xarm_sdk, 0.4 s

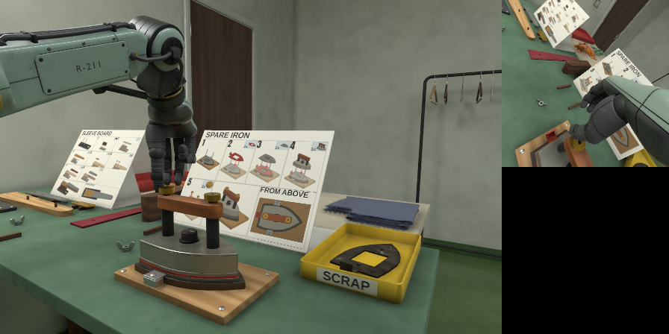R 656 -27 1009, 2 1 -100, 90 44 3, 45, tips 29 24 149, 31 88 150, 8 89 150, -13 48 79. Base. Camera 165 -450 1108, 89 44 -12, 44 -90 0
arm.set_servo_cartesian([656.3, -27.2, 1008.7, 178.5, 0.1, 116.0])
arm.set_gripper_position(331)
arm.move_thumb(29.4, 24.3, 149.1)
arm.move_index(30.8, 88.0, 150.0)
arm.move_middle(8.0, 88.6, 150.0)
arm.move_ring(-13.3, 48.0, 79.2)
base.move(0.0, 0.0, 0.0)

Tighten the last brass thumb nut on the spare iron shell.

arm.set_servo_cartesian([673.1, -55.6, 1008.5, 178.6, 0.1, 117.8])
arm.set_gripper_position(305)
arm.move_thumb(18.1, 26.9, 147.9)
arm.move_index(30.8, 88.4, 150.0)
arm.move_middle(8.3, 89.1, 149.6)
arm.move_ring(-13.3, 48.0, 78.7)
base.move(0.1, 0.0, 0.0)
